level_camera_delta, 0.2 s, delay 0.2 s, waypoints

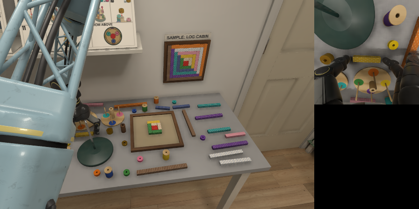R -349 655 593, 0 100 0, -99 0 -13, 94, tips 0 -60 175, 30 119 162, 0 57 178, -30 125 157. Camera 679, 0 63 78, 100 -1 0

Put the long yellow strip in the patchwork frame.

R500500500500499500491t500505500i500506494m500495500r500500500
